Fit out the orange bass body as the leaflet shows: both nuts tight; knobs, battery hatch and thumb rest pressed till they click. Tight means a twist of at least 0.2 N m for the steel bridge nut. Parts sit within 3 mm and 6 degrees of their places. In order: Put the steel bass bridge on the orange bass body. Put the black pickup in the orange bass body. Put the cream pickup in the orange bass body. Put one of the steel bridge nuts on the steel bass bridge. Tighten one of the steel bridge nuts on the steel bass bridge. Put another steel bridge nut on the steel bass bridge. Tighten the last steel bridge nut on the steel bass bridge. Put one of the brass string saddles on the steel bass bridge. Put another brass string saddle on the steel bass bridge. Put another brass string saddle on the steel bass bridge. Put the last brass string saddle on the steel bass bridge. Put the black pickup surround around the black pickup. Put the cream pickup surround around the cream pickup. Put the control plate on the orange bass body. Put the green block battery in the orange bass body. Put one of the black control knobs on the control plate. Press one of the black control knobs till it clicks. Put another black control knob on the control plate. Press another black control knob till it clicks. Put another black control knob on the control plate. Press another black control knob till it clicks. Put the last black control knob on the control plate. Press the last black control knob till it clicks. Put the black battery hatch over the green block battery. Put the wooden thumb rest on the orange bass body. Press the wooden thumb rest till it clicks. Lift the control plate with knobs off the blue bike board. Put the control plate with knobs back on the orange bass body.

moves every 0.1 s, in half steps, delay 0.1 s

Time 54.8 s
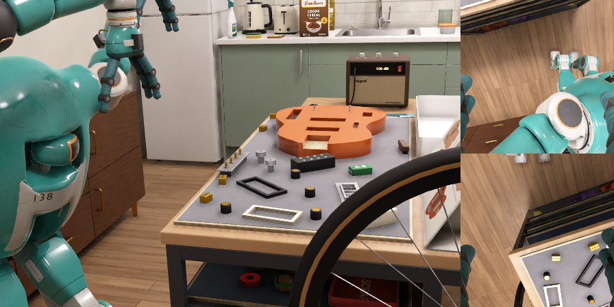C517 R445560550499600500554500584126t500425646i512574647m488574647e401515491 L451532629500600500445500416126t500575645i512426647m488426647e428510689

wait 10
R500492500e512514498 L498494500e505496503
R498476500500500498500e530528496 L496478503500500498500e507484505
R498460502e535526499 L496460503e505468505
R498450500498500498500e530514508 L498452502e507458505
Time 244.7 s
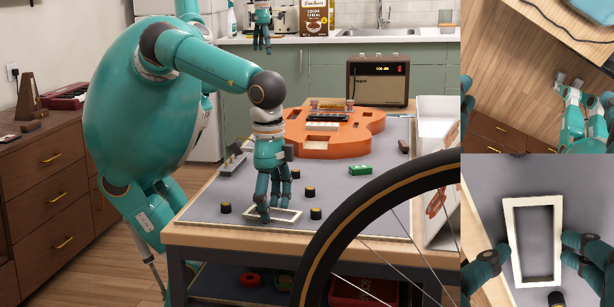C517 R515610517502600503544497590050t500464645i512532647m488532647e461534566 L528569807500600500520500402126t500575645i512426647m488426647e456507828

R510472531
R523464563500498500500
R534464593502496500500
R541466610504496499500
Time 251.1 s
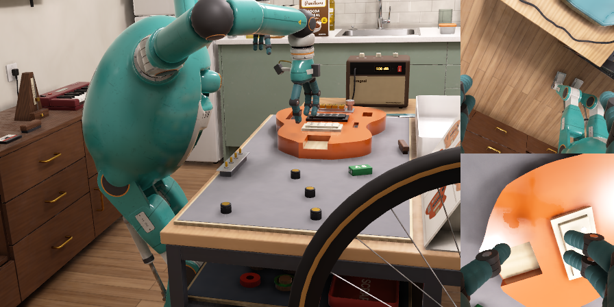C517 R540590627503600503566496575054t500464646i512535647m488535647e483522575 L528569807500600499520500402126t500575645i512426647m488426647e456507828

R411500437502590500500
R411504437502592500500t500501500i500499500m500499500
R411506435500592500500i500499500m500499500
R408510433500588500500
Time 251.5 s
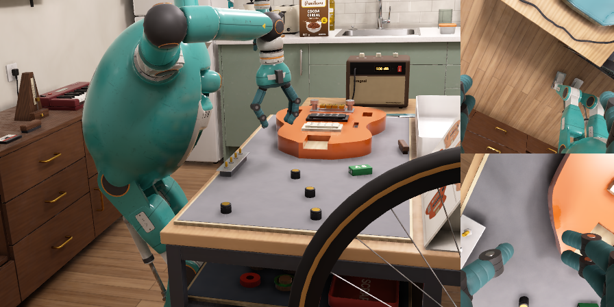C517 R521591613506600501598494518049t500467646i512533647m488533647e457526567 L528569807500600499520499402126t500575645i512426647m488426647e456507828

R406516434500582500500
R411522435500562500500e371534507
R421528443500540500500
R445530462500520502500
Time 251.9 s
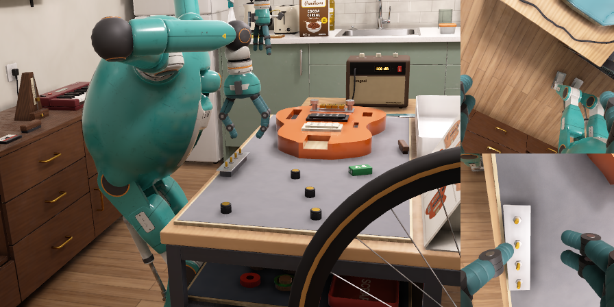C517 R504594600506600498596494474049t500467646i512533647m488532647e436530568 L528569807500600499520499402126t500575645i512426647m488426647e456507828

R469528478500506502500
R490518490
hold
hold
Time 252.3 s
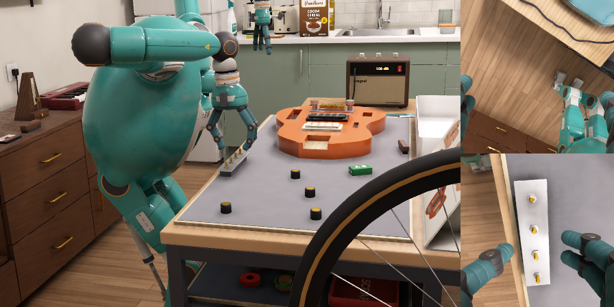C517 R498599596506600498595494469048t500467646i512533647m488532647e425533570 L528569807500600500520500402126t500575645i512426647m488426647e456507828

R500502502t500501500i500499500m500499500
R498514502t500503499i500497499m500498499
R498528502t500508499i500494499m500494499
R500534502498498500500t500503500i500497500m500497500
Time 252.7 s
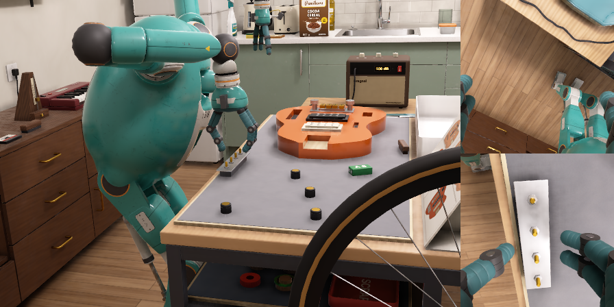C517 R498602597505600498595494469043t500470645i512530646m488530646e425533570 L528569807500600500520500402126t500575645i512426647m488426647e456507828

R500534500t500499500i500501500m500500501
R500532500
R500528500i500502500
R500516500
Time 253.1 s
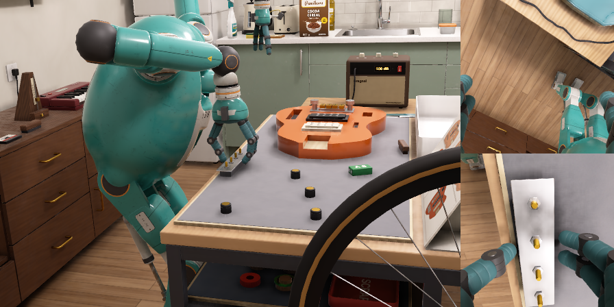C517 R498609597505600498595494470044t500469645i512531646m488530647e428532570 L528569807500600500520500402126t500575645i512426647m488426647e456507828

hold
hold
Rt500503500i500496500m500495499
Rt500504500m500494499
Ri500496500
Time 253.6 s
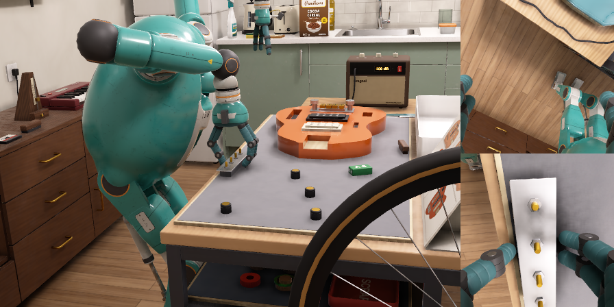C517 R498610597505600498595494470040t500471645i512528646m488527646e428531570 L528569807500600500520500402126t500575645i512426647m488426647e456507828

Rt500504500i500496500m500495500
Rt500504500i500496500m500499500
Ri500496500m500501500
Rt500499500i500501500m500499500
Rt500505499i500497499m500494499
Rt500511497i500492498m500490498
Rt500515495i500488497m500488497
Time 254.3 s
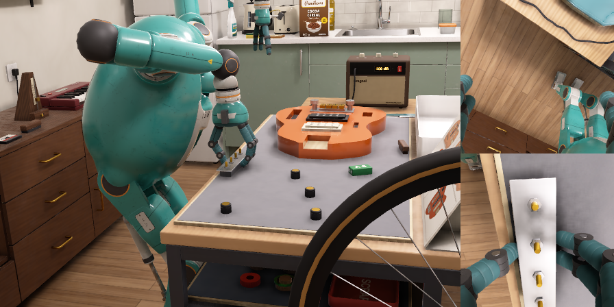C517 R498610597505600498595494470033t500474645i512525646m488524647e428532570 L528569807500600500520500402126t500575645i512426647m488426647e456507828

hold
Rt500513496i500489497m500488497
Ri500490497m500489497
hold
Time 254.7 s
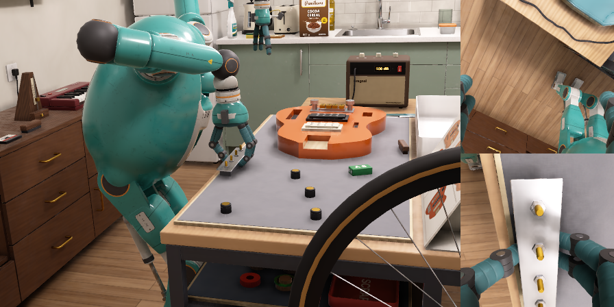C517 R498610597505600498595494470024t500480644i512521645m488520646e428532570 L528569807500600500520500402126t500575645i512426647m488426647e456507828

Rt500511497
R500496502
R506480509
R514464519
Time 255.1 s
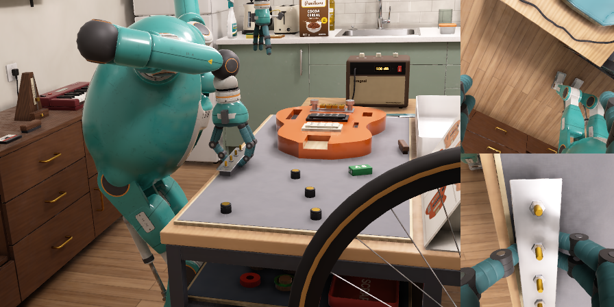C517 R498609597505600498595494470024t500479644i512520645m488520646e428531570 L528569807500600500520500402126t500575645i512426647m488426647e456507828

R536456544502500500500
R559456567
R575460584502498502500
R580468590502498502500
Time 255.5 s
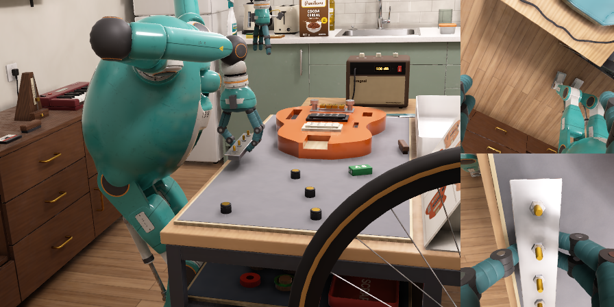C517 R507600608506600499595494470024t500479644i512520645m488520646e447528567 L528569807500600500520500402126t500575645i512426647m488426647e456507828

R579476596504498501500
R574482599504498501500e639468530
R567484605504498501500e632468544
R559486608504498501500e622472554
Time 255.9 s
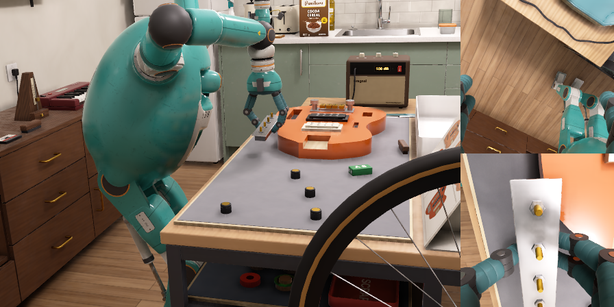C517 R522596626504600501596496471024t500479644i512520645m488520646e470524570 L528569807500600500520500402126t500575645i512426647m488426647e456507828

R548490615506498501500e613480562
R539492619506496501500e603478570
R526494623506496501500
R514498624504498501500
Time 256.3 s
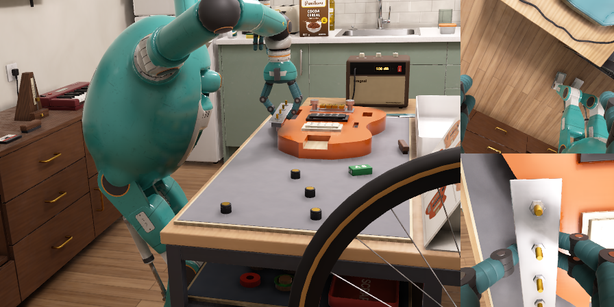C517 R533594654503600505596499473024t500479644i512520645m488520646e501518588 L528569807500600500520500402126t500575645i512426647m488426647e456507828

R506496625504498499500
R501500622504498501500
R500504618504498501500e561494598
R502508608e551496596
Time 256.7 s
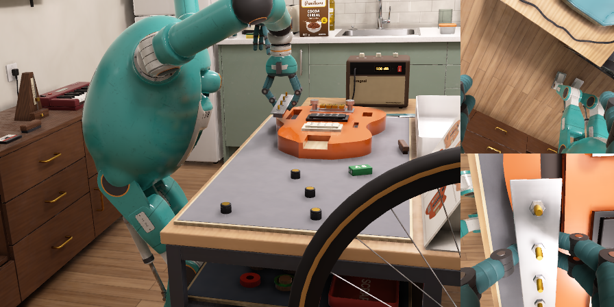C517 R534594681501600507597500474024t500479644i512520645m488520646e517516608 L528569807500600500520500402126t500575645i512426647m488426647e456507828

R509510574e532498565
R516510538
R513506512
hold
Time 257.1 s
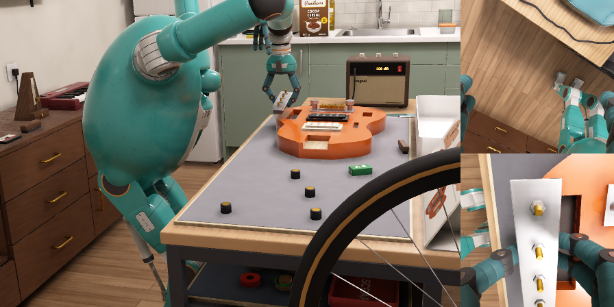C517 R537596694501600508597501474024t500479644i512520645m488520646e522517619 L528569807500600500520500402126t500575645i512426647m488426647e456507828

hold
hold
hold
R504500497
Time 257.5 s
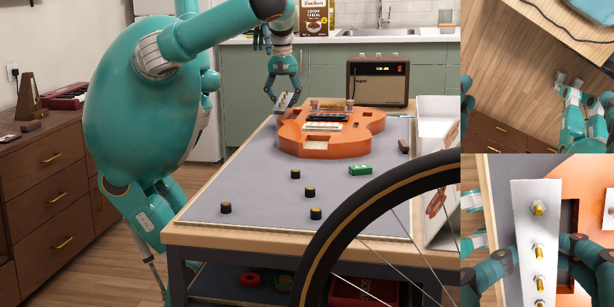C517 R537596694502600508597500475024t500479644i512520645m488520646e522517619 L528569807500600500520500402126t500575645i512426647m488426647e456507828

R509502494
R511502494
R511502494
R509502494
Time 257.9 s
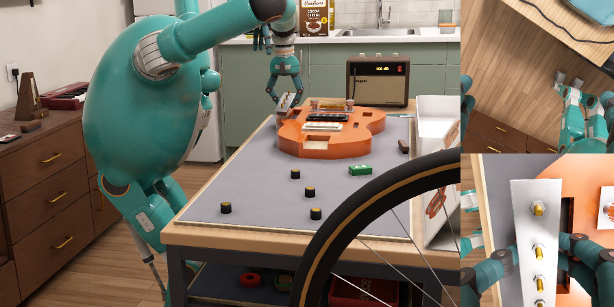C517 R539596693502600508597500475024t500479644i512520645m488520646e522518618 L528569807500600500520500402126t500575645i512426647m488426647e456507828

R509502494
R509502494
R511502496
R511500496
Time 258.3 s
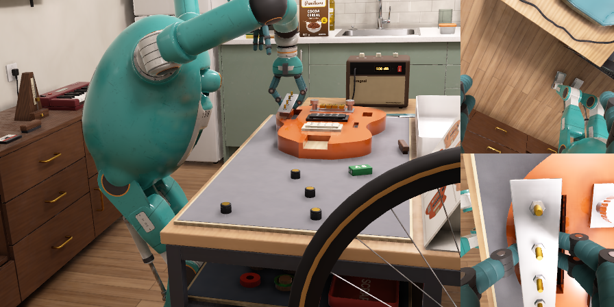C517 R541597692502600508597500475024t500479644i512520645m488520646e522519617 L528569807500600500520500402126t500575645i512426647m488426647e456507828

R509500496
R509500494
R511502494
R511502494
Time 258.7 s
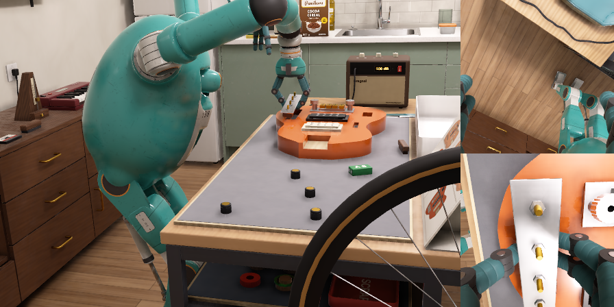C517 R543597691502600508597500475024t500479644i512520645m488520646e522520616 L528569807500600500520500402126t500575645i512426647m488426647e456507828

R509502494500500502500
R505502497
R504504499
R504504497
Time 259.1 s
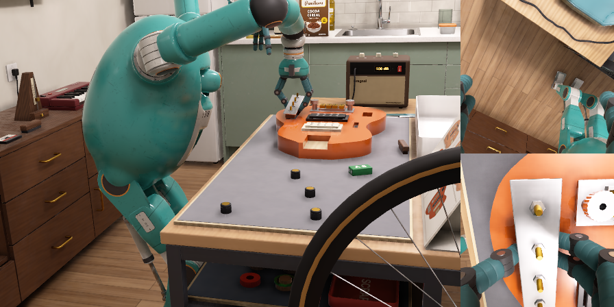C517 R544598690501600508597501475024t500479644i512520645m488520646e522521616 L528569807500600500520500402126t500575645i512426647m488426647e456507828

R504502497500500498500
R499504496499500494500
R496506499496500491500
R498508498494500493500
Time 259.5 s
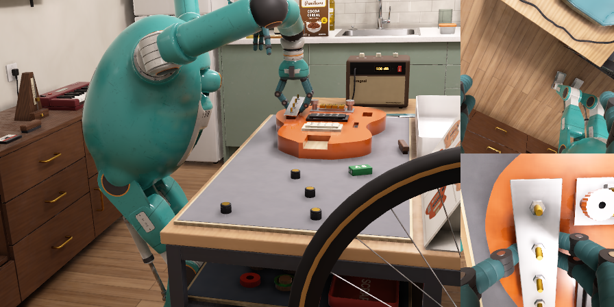C517 R545599689505600507597497475024t500479644i512520645m488520646e522520616 L528569807500600500520500402126t500575645i512426647m488426647e456507828

R498508500493500495500
hold
hold
hold
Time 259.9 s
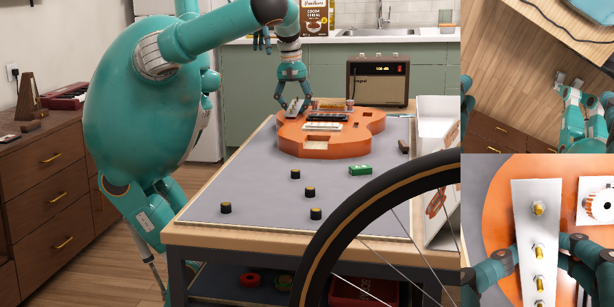C517 R545600689507600504597495475024t500479644i512521646m488520646e522520617 L528569807500600500520500402126t500575645i512426647m488426647e456507828

Rt500506498i500495499m500494498
Rt500501500i500499500m500499500
Rt500498500i500501500m500502500
Ri500502500
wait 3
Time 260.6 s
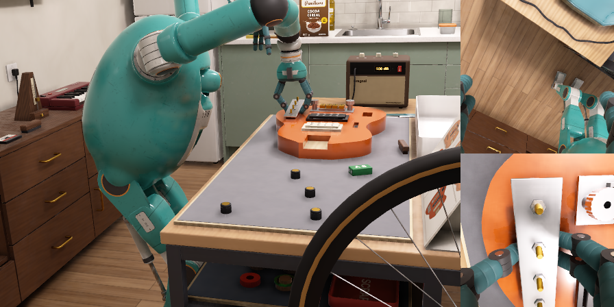C517 R544600689507600504597495475028t500478644i512523646m488523646e522520617 L528569807500600500520500402126t500575645i512426647m488426647e456507828

R500502498
Rt500499500
hold
R499500496t500497501i500501500m500501500
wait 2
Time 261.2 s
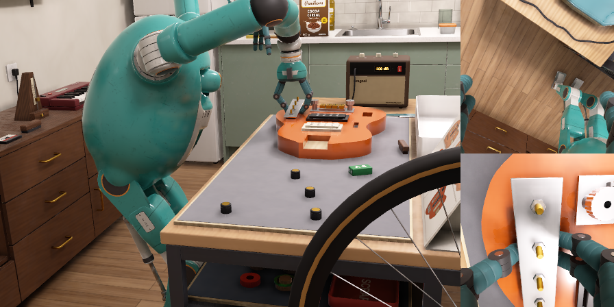C517 R544600689507600504597495475029t500477644i512523646m488523646e522520617 L528569807500600500520500402126t500575645i512426647m488426647e456507828

R498502498t500497500m500501499
Rt500496500i500502499m500502499
Rt500495500
R500500498t500495501i500501500
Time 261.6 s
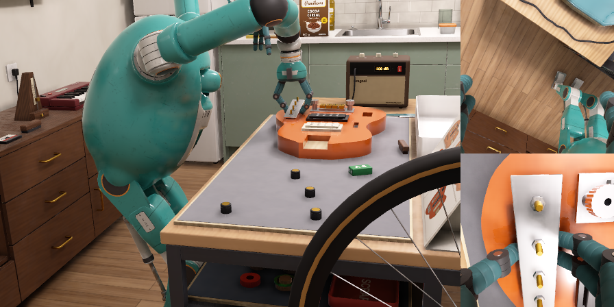C517 R544600689507600504597495475032t500476644i512525646m488525646e522520617 L528569807500600500520500402126t500575645i512426647m488426647e456507828

hold
hold
Rt500497501
Rt500492501i500504500m500504501
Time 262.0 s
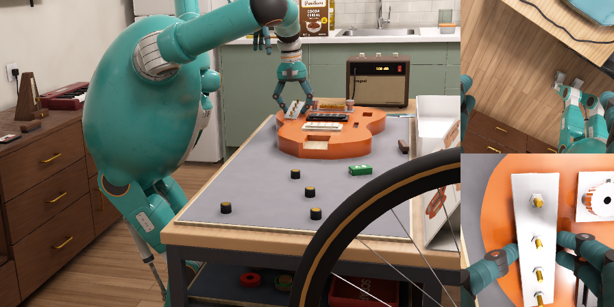C517 R544600688506600504597495475035t500474644i512526646m488526646e522520617 L528569807500600500520500402126t500575645i512426647m488426647e456507828

Rt500490502i500505500m500505501
R498500500t500490502m500504501
Rt500491502i500502501
hold
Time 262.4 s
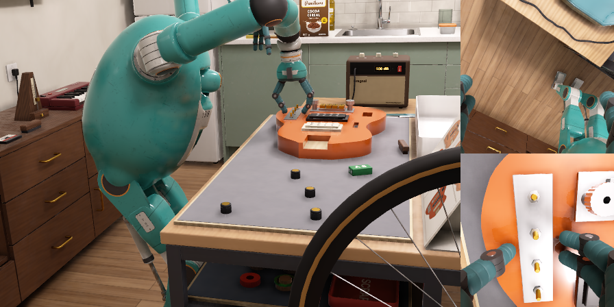C517 R544600688506600504597495475046t500468645i512531647m488530647e522520617 L528569807500600500520500402126t500575645i512426647m488426647e456507828

R500500500t500493501
Ri500499500
hold
Rt500497501
Rt500498501
Rt500499501
R499490496
R502470489t500499500
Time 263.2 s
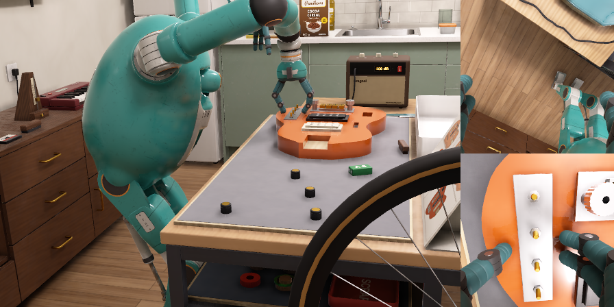C517 R544600688506600504597495475048t500465646i512531647m488530647e522519617 L528569807500600500520500402126t500575645i512426647m488426647e456507828

R508458461500504500500t500506499i500496500m500496500
R520462420498512500500e460482437
R525474386498524500500t500506499e449488421
R529482373498534502500i500498499e444496420
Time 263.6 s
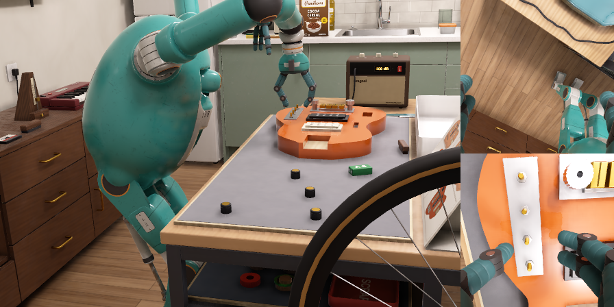C517 R547592676506600503595495469042t500469646i512528647m488528647e514516604 L528569807500600499520500402126t500575645i512426647m488426647e456507828

R530486371498542502500t500507499i500494499m500494499
R530494369498548502500t500503499i500498499m500498499
R530496371498550502500t500508498i500495499m500494499
R530498369498552502500t500499501i500503501m500503501e451506453
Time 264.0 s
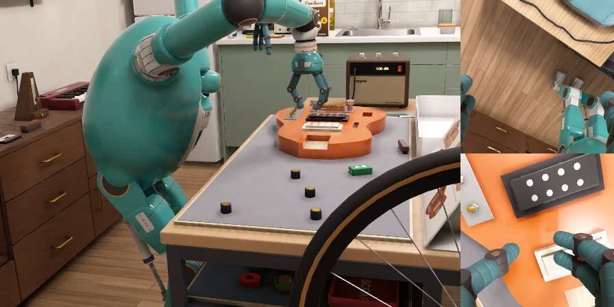C517 R553589648505600501580496440033t500474645i512524646m488524646e502518589 L528569807500600499520499402126t500575645i512426647m488426647e456507828

R530502369498552502500t500498501i500503501m500503501
R530504371498550502500
R530510369498550502500
R532510371498548502500
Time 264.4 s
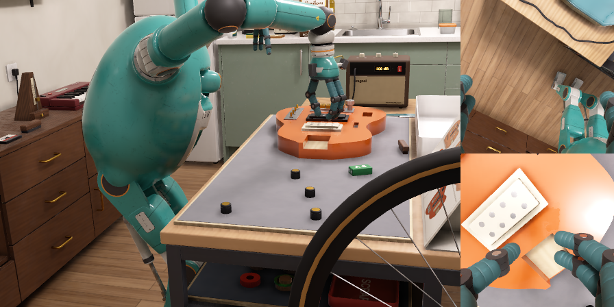C517 R560590620503600499552497415035t500473645i512526647m488526647e494521581 L528569807500600499520500402126t500575645i512426647m488426647e456507828

R530514371500544502500e491514488
R530520371500538502500e498516492
R529528375498530500500e505522495
R527538384498520500500e516528499
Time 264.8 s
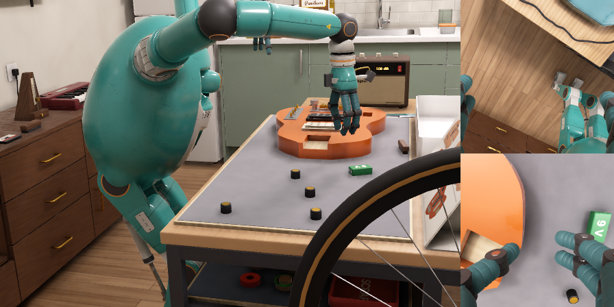C517 R566594592500600498524498403036t500473645i512526647m488526647e493525579 L528569807500600500520500402126t500575645i512426647m488426647e456507828

R522542408e516528501
R514542442e515524501
R506534472498500500500
R504512491
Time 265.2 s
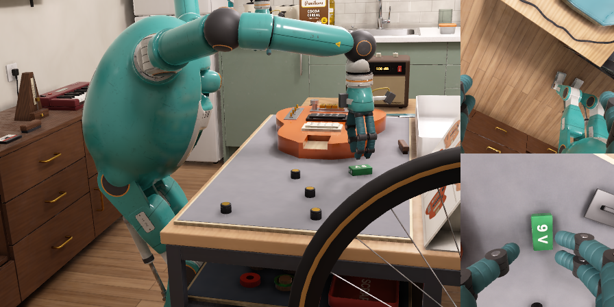C517 R570603575500600498517498402036t500473645i512526647m488526647e496530580 L528569807500600500520500402126t500575645i512426647m488426647e456507828

hold
hold
hold
hold
R502512502t500502500i500498500m500498500
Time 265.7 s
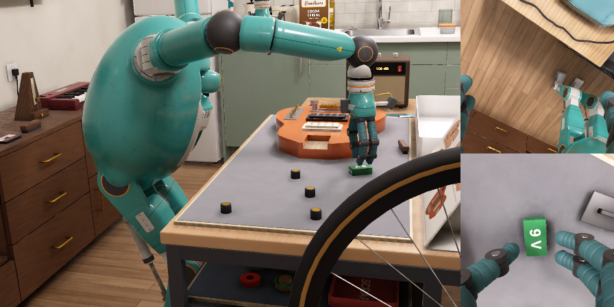C517 R570603575500600498517498402036t500473645i512526647m488526647e496530580 L528569807500600500520500402126t500575645i512426647m488426647e456507828

R502524502t500506499i500495499m500495499
R502530502502500500500t500501500i500499500m500499500
R502524502
R500514500
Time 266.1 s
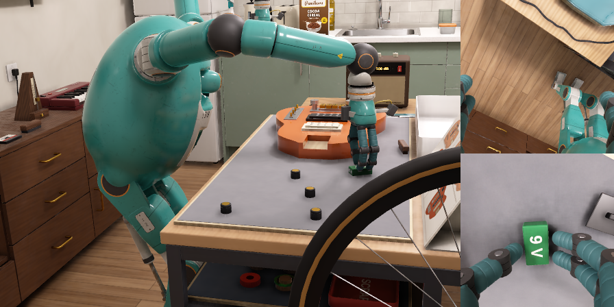C517 R571609575500600498517498402031t500475645i512524646m488524647e497533580 L528569807500600500520500402126t500575645i512426647m488426647e456507828

hold
hold
Rt500504500i500496500m500496500
Rt500505500i500495500m500495500
Ri500495500m500495500
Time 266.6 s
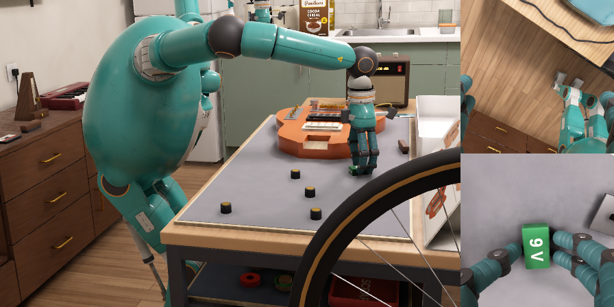C517 R570609575500600498517498402028t500477645i512522647m488522647e497533580 L528569807500600500520500402126t500575645i512426647m488426647e456507828

Rt500505500i500495500m500495500
Rt500499500i500495500m500498500
Rt500505499i500497499m500496499
Rt500514494i500491496m500490496
Rt500523490i500485494m500484494
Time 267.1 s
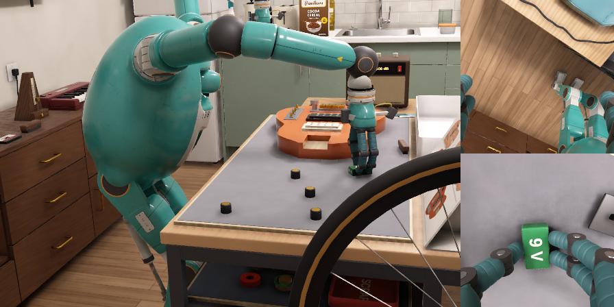C517 R570609575500600498517498402024t500478646i512519647m488519647e497533580 L528569807500600500520500402126t500575645i512426647m488426647e456507828

Rt500523489i500483493m500483493
Rm500482493
Ri500482493
hold
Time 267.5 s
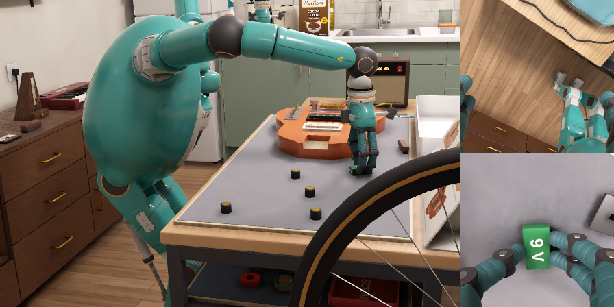C517 R570609575500600498517498402021t500481644i512519646m488519646e497533580 L528569807500600500520500402126t500575645i512426647m488426647e456507828

Rt500522491
R500496502
R504480511
R507462525500498500500
R516452558498488500500
R527450590496478499500e526470525
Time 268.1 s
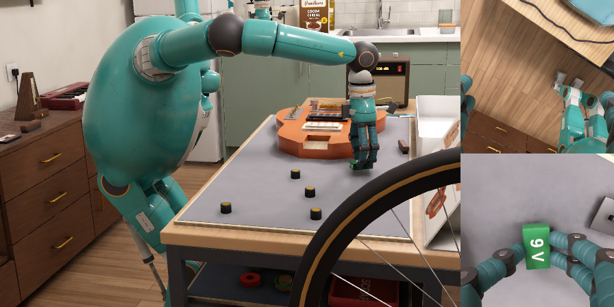C517 R572604579500600498519498402021t500481645i512519646m488519646e498530581 L528569807500600500520500402126t500575645i512426647m488426647e456507828

R535458611494464499500e536474537
R537466619492454502500e544478546
R536478623492446502500e549484551
R538480625493444497500e548486555
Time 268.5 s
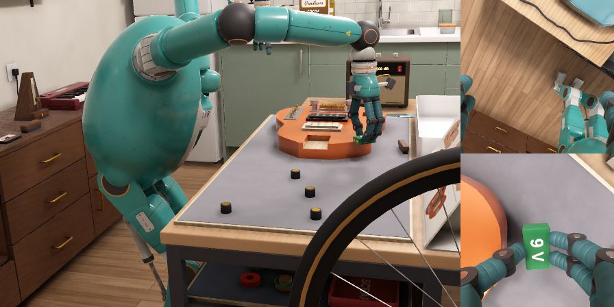C517 R579596602501600494546494411021t500481645i512519646m488519646e507525590 L528569807500600500520500402126t500575645i512426647m488426647e456507828

R536486625493442497500e547492560
R536488625493442497500e548494565
R536492625493444495500e547496570
R534498626493448495500
